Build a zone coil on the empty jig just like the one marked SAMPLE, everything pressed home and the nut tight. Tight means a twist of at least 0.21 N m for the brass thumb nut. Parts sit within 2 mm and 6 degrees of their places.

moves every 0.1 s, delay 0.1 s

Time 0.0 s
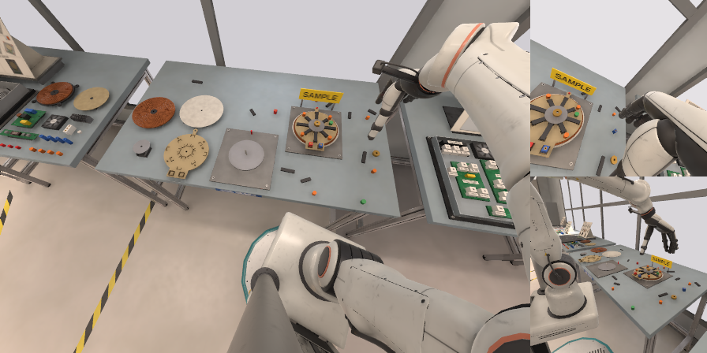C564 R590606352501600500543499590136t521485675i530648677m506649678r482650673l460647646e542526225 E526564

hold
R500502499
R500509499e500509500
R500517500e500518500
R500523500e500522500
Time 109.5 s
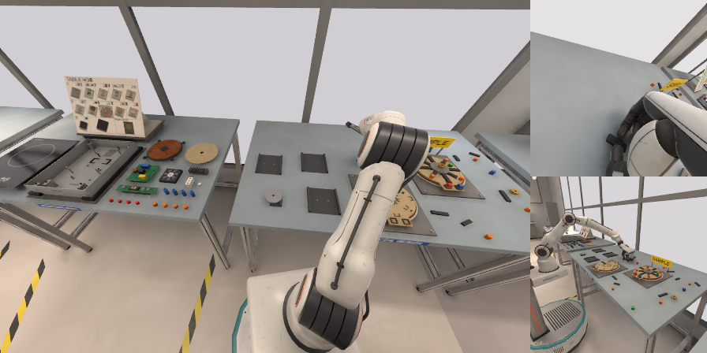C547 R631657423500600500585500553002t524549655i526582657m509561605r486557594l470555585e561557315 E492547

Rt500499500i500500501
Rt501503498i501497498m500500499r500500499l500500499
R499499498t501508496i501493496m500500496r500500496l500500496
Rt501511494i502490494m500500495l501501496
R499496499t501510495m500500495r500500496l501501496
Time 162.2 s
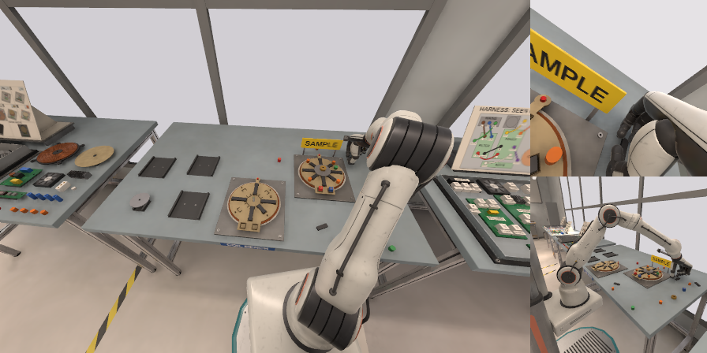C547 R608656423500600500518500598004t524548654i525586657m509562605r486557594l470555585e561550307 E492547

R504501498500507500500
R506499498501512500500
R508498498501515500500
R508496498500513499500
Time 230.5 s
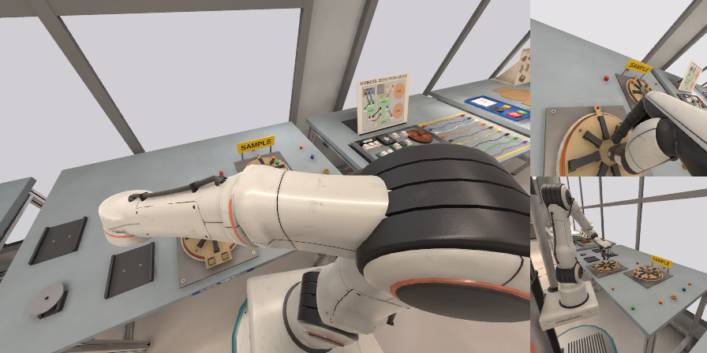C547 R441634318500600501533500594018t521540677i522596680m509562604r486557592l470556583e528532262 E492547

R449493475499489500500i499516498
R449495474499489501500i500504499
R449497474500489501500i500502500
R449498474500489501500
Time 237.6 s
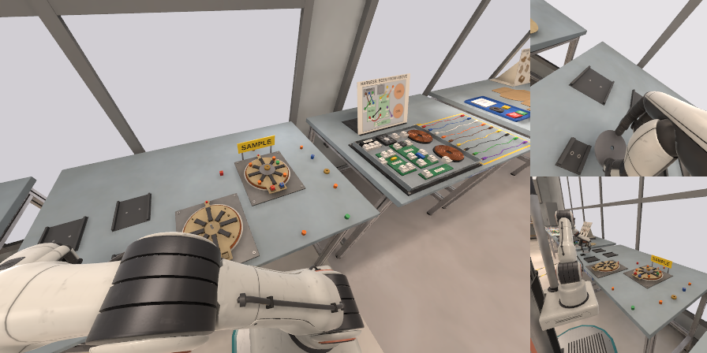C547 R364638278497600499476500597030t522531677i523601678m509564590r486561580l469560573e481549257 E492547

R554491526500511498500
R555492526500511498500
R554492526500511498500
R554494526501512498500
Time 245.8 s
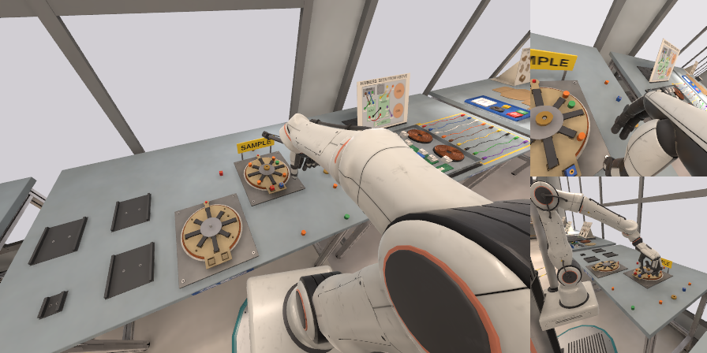C547 R538632379499600499555501584045t522533677i534600678m509600678r486557594l470556585e534532254 E492547

R538508520501503499500
R537509519
R537510520502503499500
R537511520
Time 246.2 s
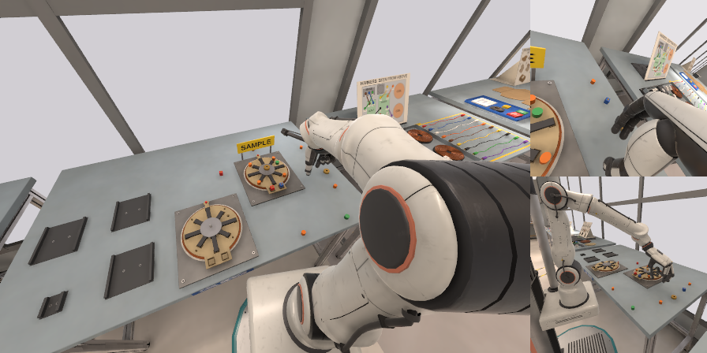C547 R554636388499600499557501582045t522533677i534600678m509600678r486557594l470556585e534532265 E492547

R536511519501502499500
R534511517501502499500
R530511516501502499500
R521509511501502499500
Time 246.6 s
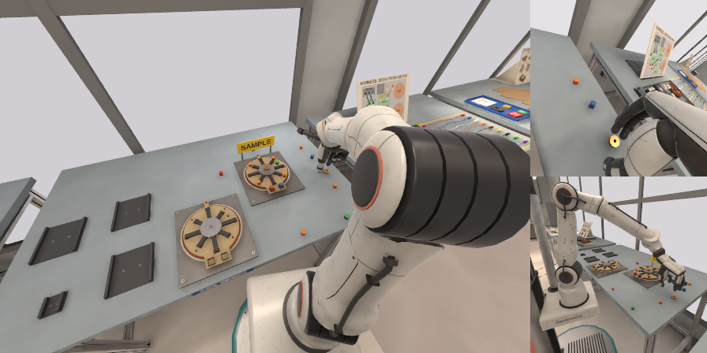C547 R569641396499600499560501580045t522533677i534600678m509600678r486557594l470556585e537533276 E492547

R513506507
R505502503
hold
hold
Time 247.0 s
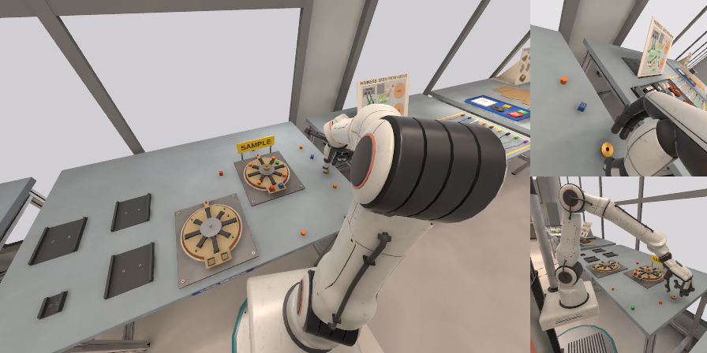C547 R574643399499600500561501579045t522533677i534600678m509600678r486557594l470556585e538534279 E492547

hold
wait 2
R500500499
hold
hold
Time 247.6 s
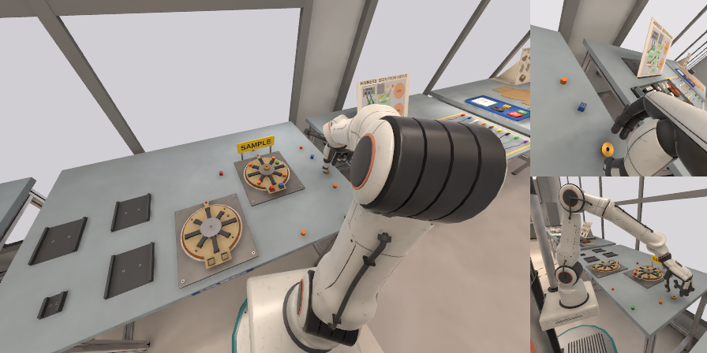C547 R574643399500600500561500579045t522533677i534600678m509600678r486557594l470556585e538534279 E492547

R499499499
hold
hold
R500504499
R500509499500500499500
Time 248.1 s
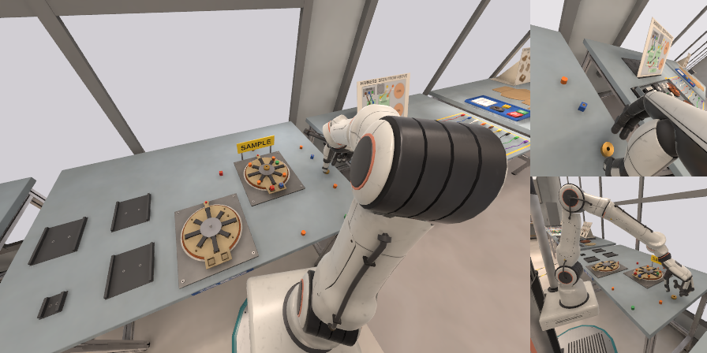C547 R573643399500600500561500579045t522533677i534600678m509600678r486557594l470556585e538534279 E492547

R500512500
R499511500
R499509499
R500508499
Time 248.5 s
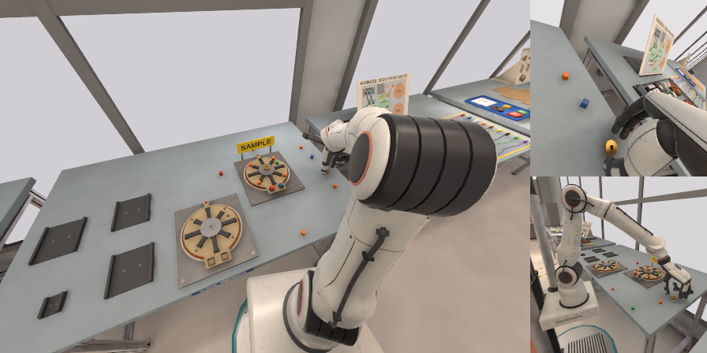C547 R573649399501600500561500579045t522533677i534600678m509600678r486557594l470556585e538534282 E492547

R500507500
R500506499
R500502499
hold
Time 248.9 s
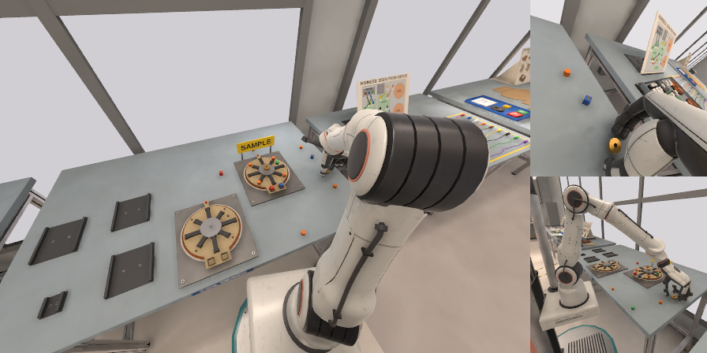C547 R573652399501600500561500579045t522533677i534600678m509600678r486557594l470556585e538535283 E492547

hold
hold
Rt500504500i500497500m500497500
Rt500506500i500495500m500495500
Ri500495500m500495500
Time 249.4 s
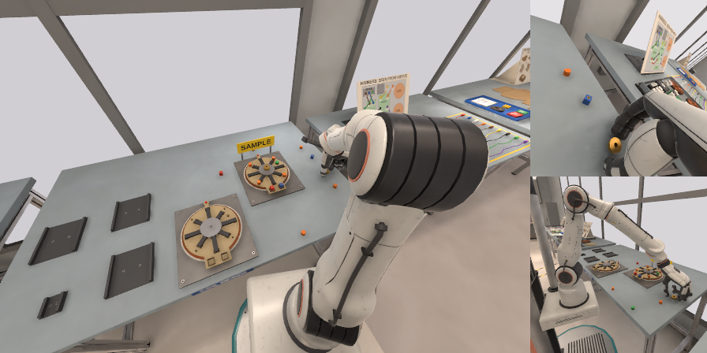C547 R573651399501600500561499579039t522537677i534597678m509597678r486557594l470556585e538535283 E492547

Rt500505500i500495500m500495500
Rt500504500i500495500m500495500
Rt500505500i500495500m500495500
Rt499504500i500495500m500495500
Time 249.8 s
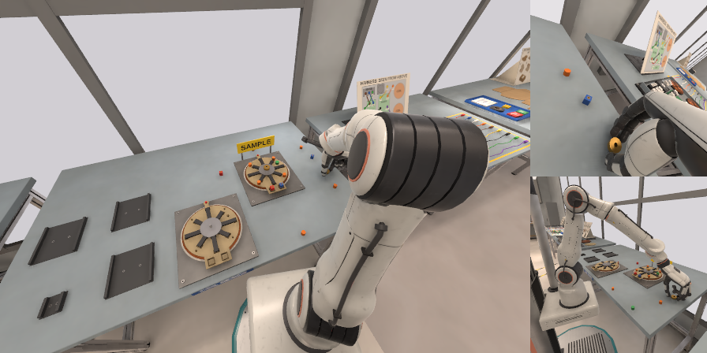C547 R573651399501600500561499579027t522543677i534590678m509591678r486557594l470556585e538535283 E492547

Rt499505500i500495500m500495500
Rt499500500i500495500m500500499
Rt500501500i500499500m500499500
Rt501514496i499495498m500493498r500500498l500500498
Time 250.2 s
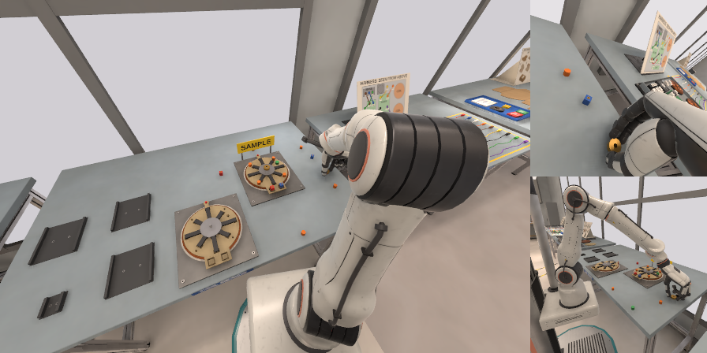C547 R573651399501600500561499579023t521543677i534586679m509589678r486557594l470556585e538535283 E492547

Rt503525492i498490496m499488496r500500496l500500496
Rt502522493r500500496l501500496
Rt502524492i498489496m499488495r500500496l501501496
Rr500500496l501501496
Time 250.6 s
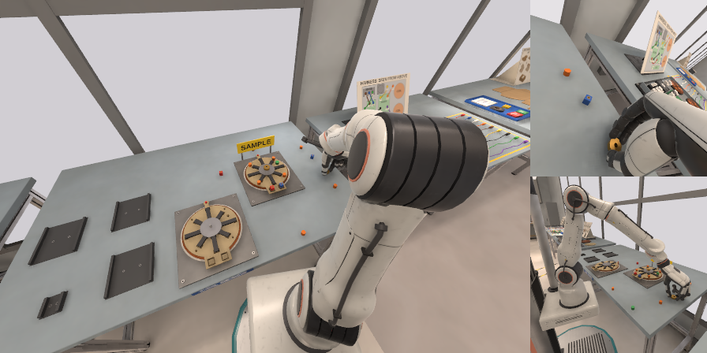C547 R573651399501600500561499579019t521547676i534586678m508587678r486557589l470556580e538535283 E492547

Rt503525491i498488496m500488494r500500496
Rm500487494r500501496l500501497
Rt503526491r500501496l500501497
R500497499i497487496r500501496l500501497
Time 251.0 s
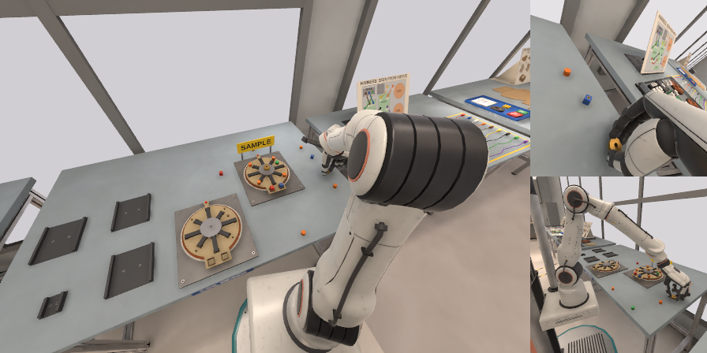C547 R573651399501600500561499579018t521547676i534586678m508587678r486557584l470558576e538535283 E492547

R499494499t503527490m500486494r499501497l500501497
R491487497500494500500t503528490i497486495r499501497
R482480495500487500500r499502498l500501498
R476478493500482500500t504530489i498485494m499485493
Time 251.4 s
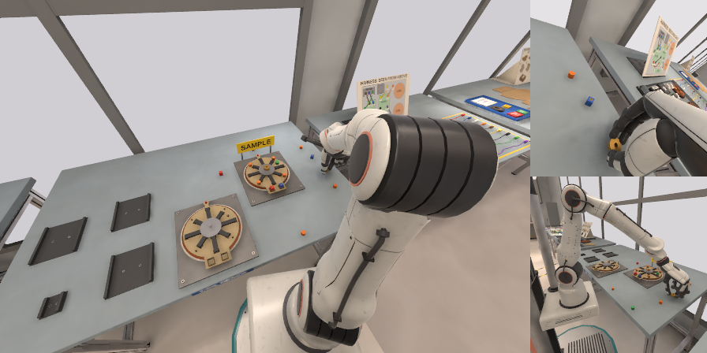C547 R570647398501600500553499585018t521547676i533586678m509587678r486559580l469559573e537534278 E492547

R473479492500479500500t504533488i497484494m499484493r500502499
R472481492500478500500r500502499
R471482492500478501500
R470485492500478502500
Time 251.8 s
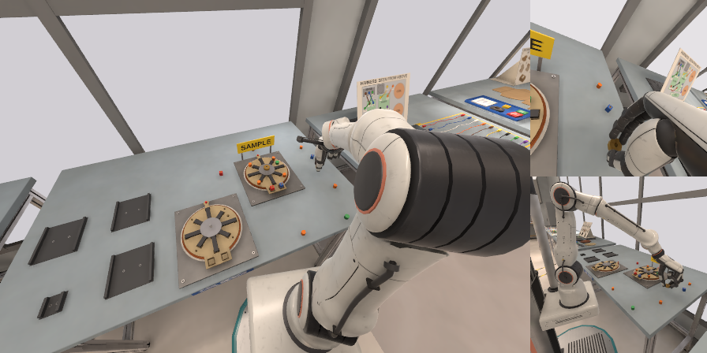C547 R558638395503600501524499597018t521547676i533586677m508587678r486561579l469559572e535532269 E492547

R469488492500477502500
R470490492500478502500
R473492492500480502500
R479495494499484502500
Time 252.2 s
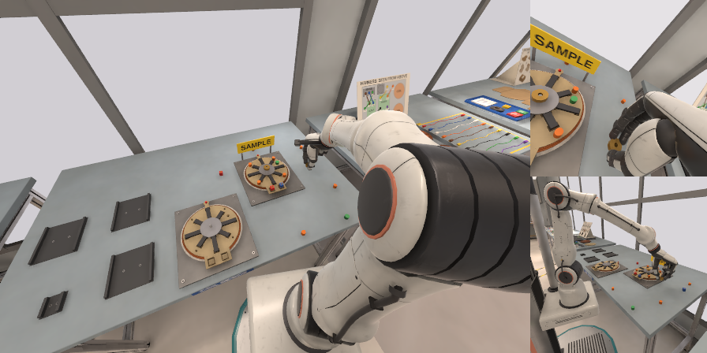C547 R545634391502600501492499600018t521547676i533586677m508587678r486561579l469559572e534532264 E492547

R489497497499491501500
R497499499
hold
hold
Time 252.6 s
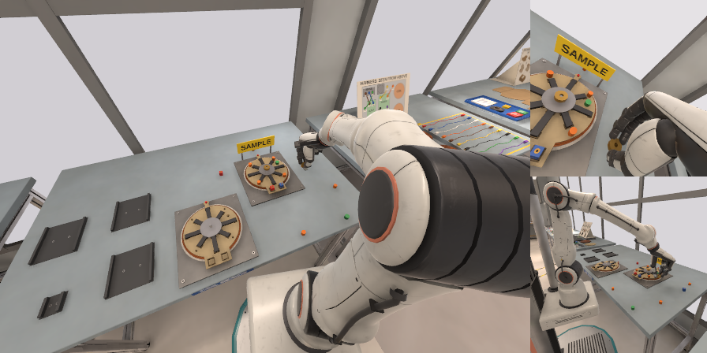C547 R542634391502600501484500599018t521547676i533586677m508587678r486561579l469559572e534532264 E492547

B500498502
R500499499500500501500 B499492511
B497483526
B496473540
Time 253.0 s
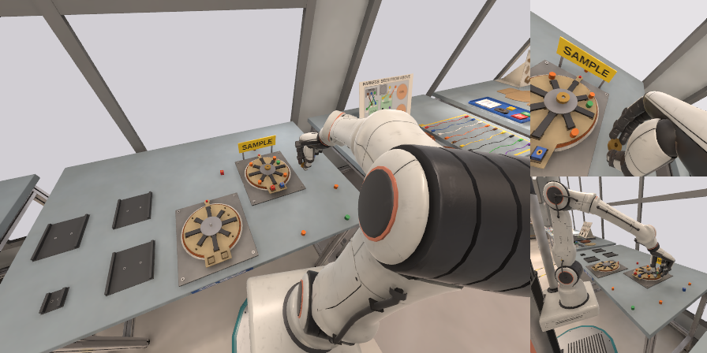C547 R542634390501600501484500599018t521547676i533586677m508587678r486561579l469559572e535532264 E492547

B495465552
R502500500 B494458562
B494454569
B494452572
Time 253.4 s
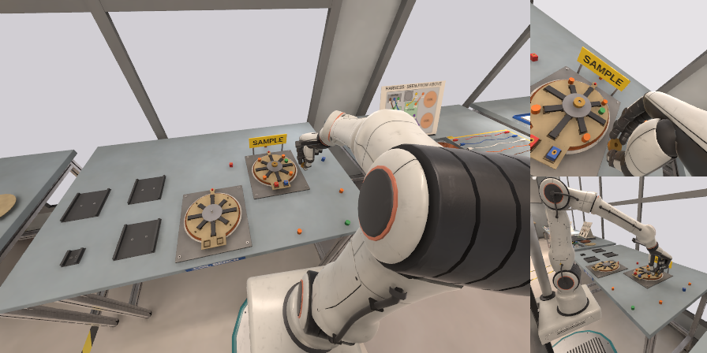C547 R542634391501600501484500599018t521547676i533586677m508587678r486561579l469559572e535532265 E492547

B495453571
B495456567
B495460561
B495467550
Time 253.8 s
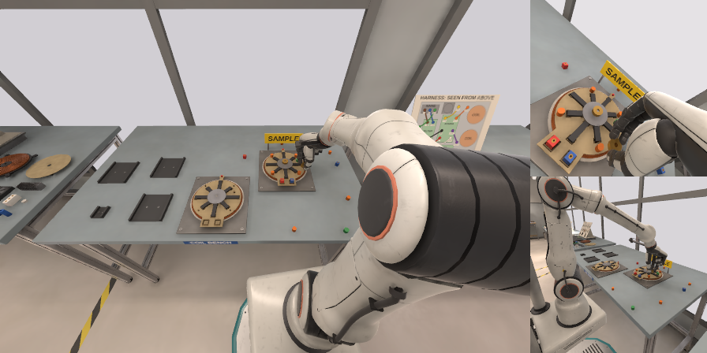C547 R542634391501600500484500599018t521547676i533586677m508587678r486561579l469559572e534532265 E492547

B496475537
B498485523
hold
hold
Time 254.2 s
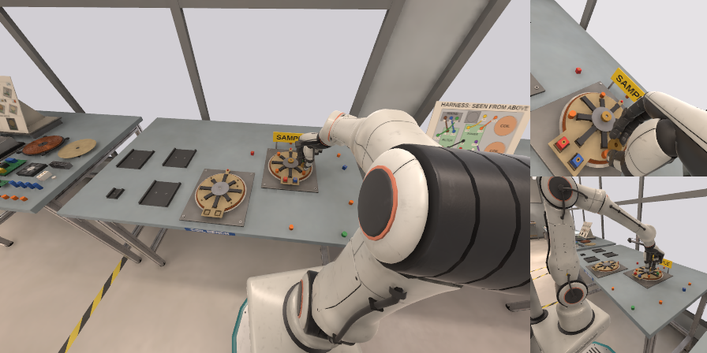C547 R542634391501600501484500599018t521547676i533586677m508587678r486561579l469559572e534532264 E492547

hold
hold
R491496497500493500500
R479492494500484500500
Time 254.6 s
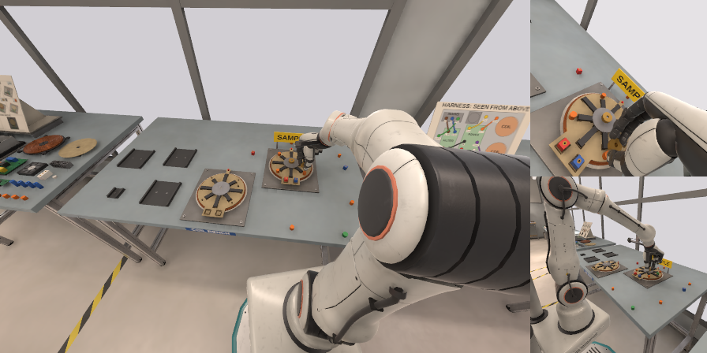C547 R541633390501600500480500598018t521547676i533586677m508587678r486561579l469559572e534532264 E492547

R466490491500474500500
R457490488500467501500
R453491487500464501500
R451493487500462501500
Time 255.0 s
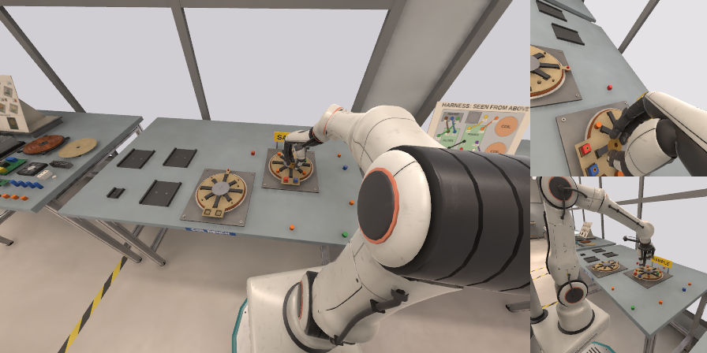C547 R524630385502600502439500579018t521547676i533586677m508587678r486561579l469559572e534532265 E492547

R450495488499462502500
R451497487498463502500
R451499487498462502500
R452501487499463502500
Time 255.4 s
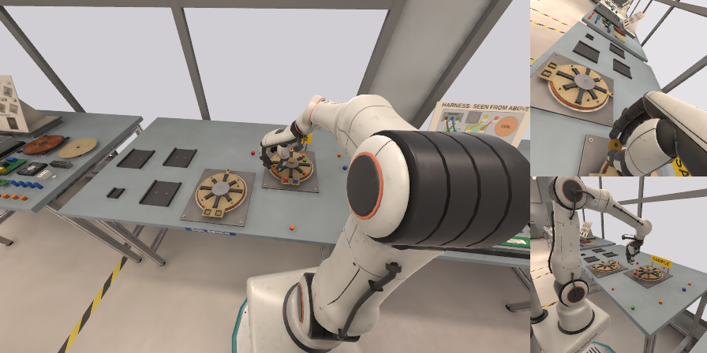C547 R503628380502600502406501534018t521547676i533586677m508587678r486561579l469559572e534533274 E492547

R452502487499463502500
R451503487498463501500
R451505487498463501500
R451507487498463501500
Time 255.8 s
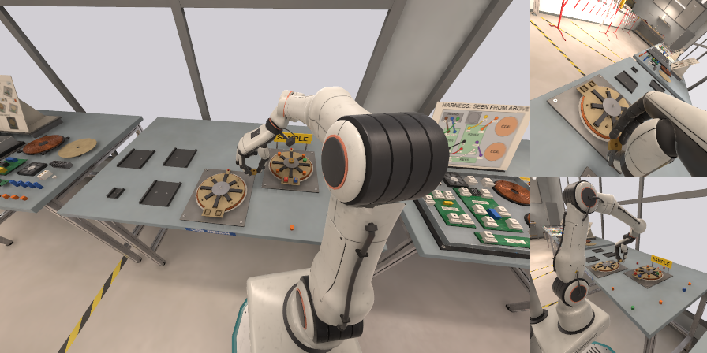C547 R482630374501600502402501479018t521547676i533586677m508587678r486561579l469559572e529536288 E492547

R452509487498463501500
R452510487498463501500
R454512487499465501500
R456513487499467501500
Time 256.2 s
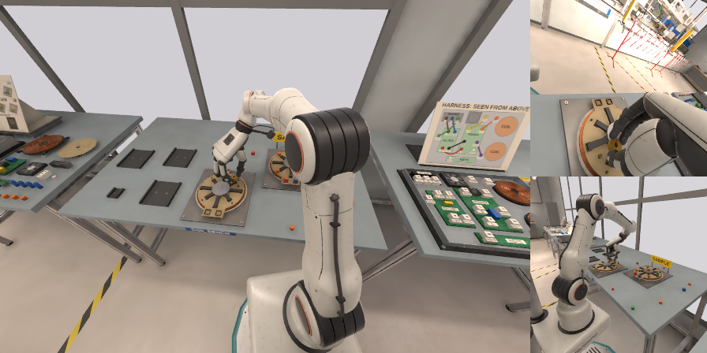C547 R461634369500600502428501431018t521547676i533586677m508587678r486561579l469559572e518544302 E492547

R468511490499476501500
R482508494499486500500
R493503497499493500500
hold
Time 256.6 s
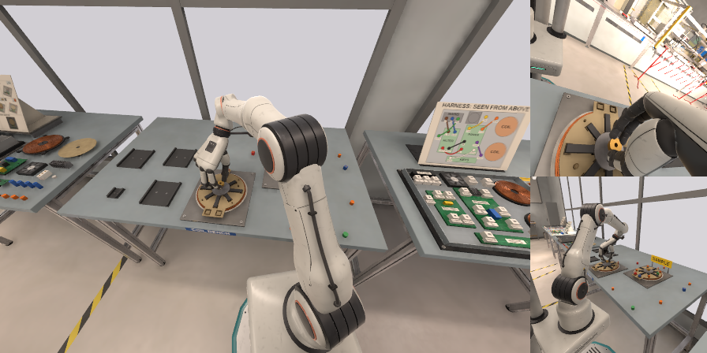C547 R451638366500600501448501414018t521547676i533586677m508587678r486561579l469559572e510549308 E492547

R501499500500501501500
hold
hold
hold
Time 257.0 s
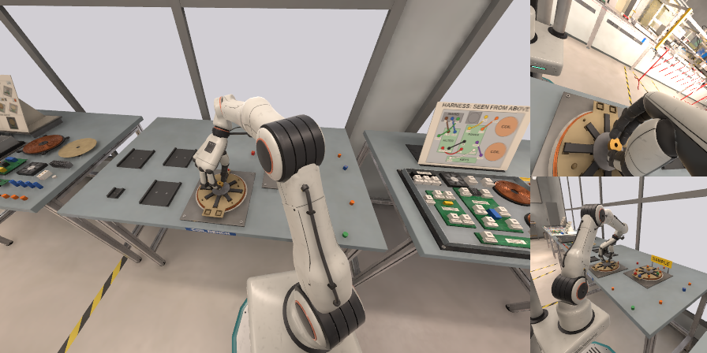C547 R451638366499600500448500415018t521547676i533586677m508587678r486561579l469559572e510549308 E492547

hold
hold
R502498499
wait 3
R500500499
R500502499
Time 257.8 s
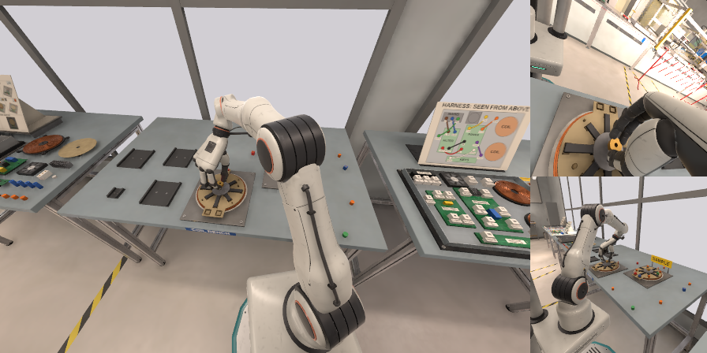C547 R451638366499600500448500415018t521547676i533586677m508587678r486561579l469559572e510549308 E492547

R500503499
R501503499
R501503499
R501503499
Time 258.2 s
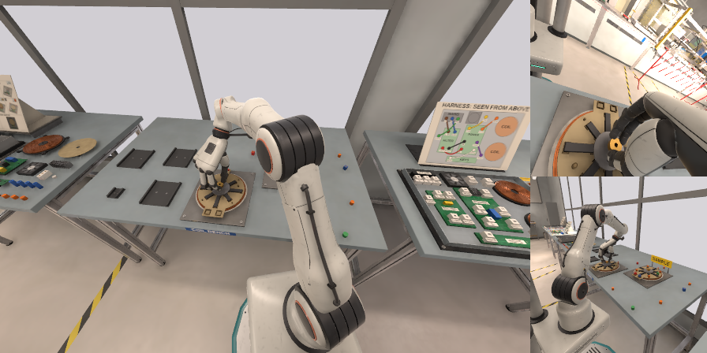C547 R451640366499600500448500415018t521547676i533586677m508587678r486561579l469559572e510550308 E492547

R501502499
R502502499
hold
hold
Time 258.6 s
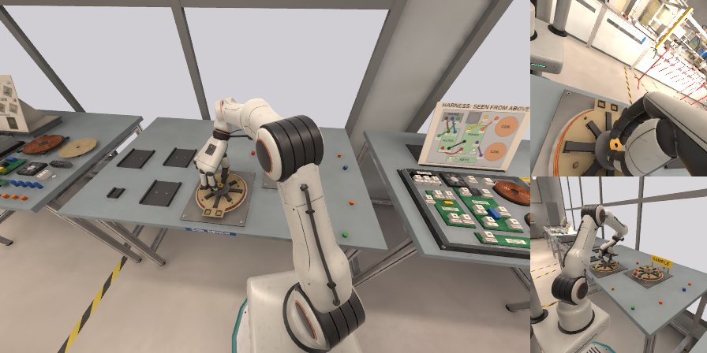C547 R451641366499600500448500415018t520547676i533585677m508587677r486561579l469559572e510550308 E492547

hold
R501499498500514499500
R502499498500530499500
R502499498501542500500
R502499498501549501500t507533487
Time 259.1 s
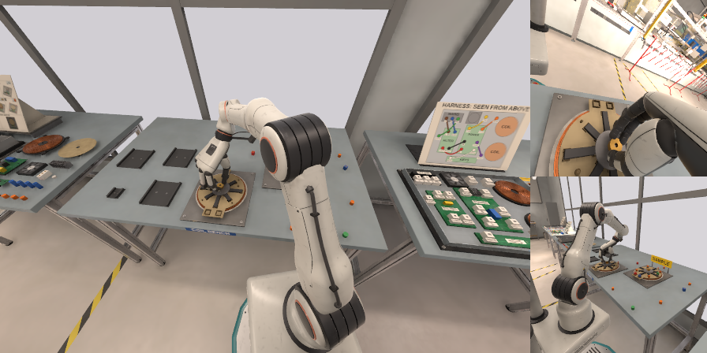C547 R451641366501600500425501434018t520547676i533585677m508587677r486561579l469559572e515544301 E492547

R502499498501550501500
R502499497502549501500
R502499497502544501500
R502499497502536501500
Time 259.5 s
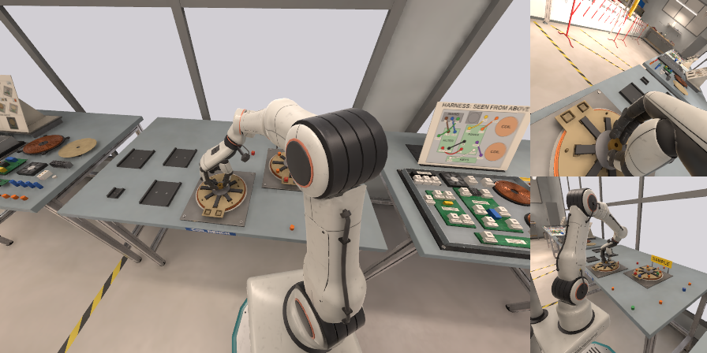C547 R451641366501600499400501501018t520547676i533586677m508587677r486561579l469559572e524535283 E492547

R501499498502530500500
R501499498502528500500
R501499498501526500500
R501499498501522500500
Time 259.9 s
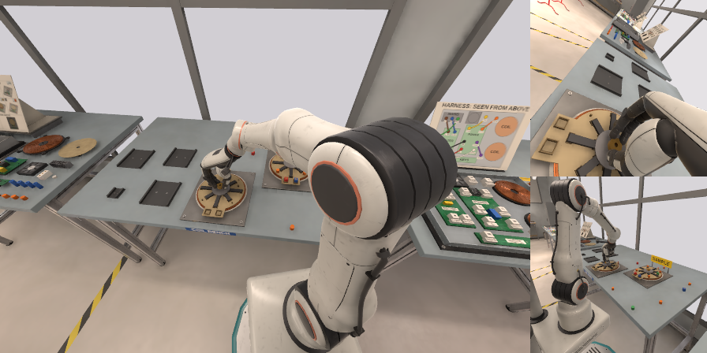C547 R451641366500600500409500541018t521547676i533586677m508587677r486561579l469559572e527533275 E492547

R501499498501518499500
R501499498501517499500
R501499498501517499500
R501499498501517500500
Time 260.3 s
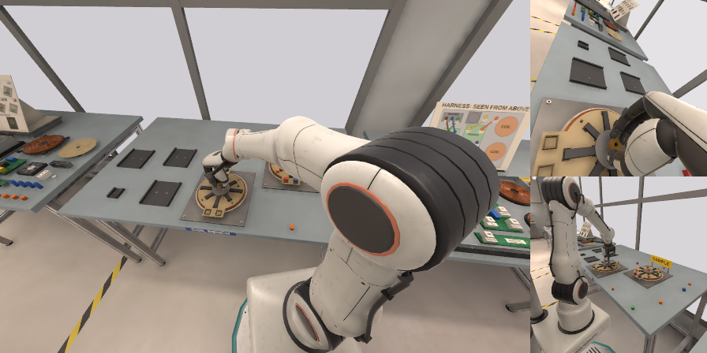C547 R451641365500600500428500569018t521548676i533586678m508587677r486561579l469559572e529532268 E492547

R501499498500516500500t505531488i497482494
R501499498500516499500
R501499498500516499500
R501499498500517499500
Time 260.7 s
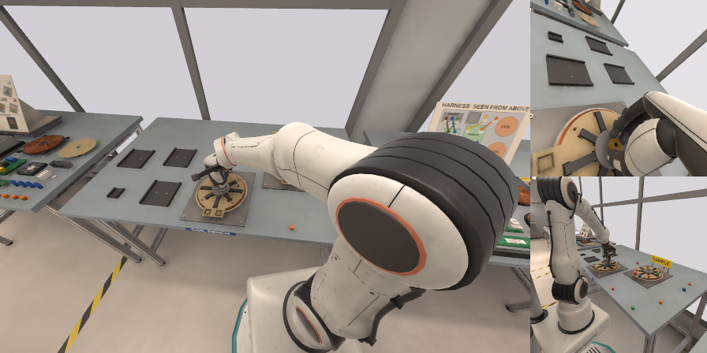C547 R451641365499600500447500585017t521548676i534586678m508587677r486561579l469559572e530532266 E492547

R501500498500518499500
R500500498500519499500
R501499498500519499500
R501499499500522499500
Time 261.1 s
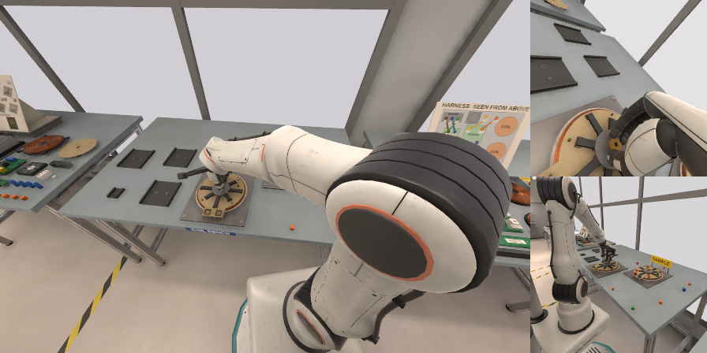C547 R451641365499600500472500596017t521548676i534586678m508587677r486561579l469559572e528532267 E492547

R500500499500531499500
R500499499500538499500
R500499499500542499500
R500499500499547499500
